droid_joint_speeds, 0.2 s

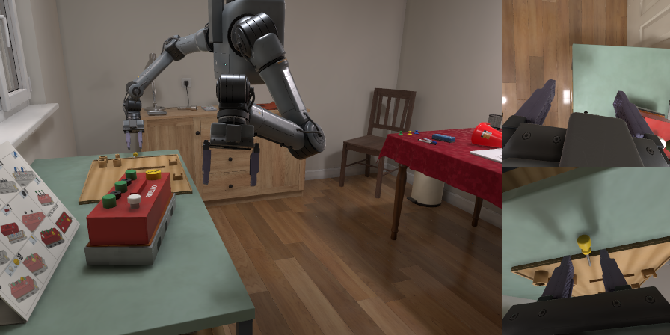R joints 79 72 -124 77 -36 38 17, 400 -472 53, 5 54 -84, -100 9 0, 42. L joints -26 18 41 134 46 -108 9, 221 595 227, 16 41 -90, 98 -19 9, 94. Torso joints 576. Base. Camera 427 1364 511, -30 -90 -31, -95 31 1

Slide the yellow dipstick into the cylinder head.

[-0.27, -0.16, 0.03, -0.22, 0.24, 0.07, 0.05, 0.55, 0.00, 0.00, 0.00, 0.00, 0.00, 0.00, 0.00, 0.00, 0.000, 0.000, 0.000, 0.00]
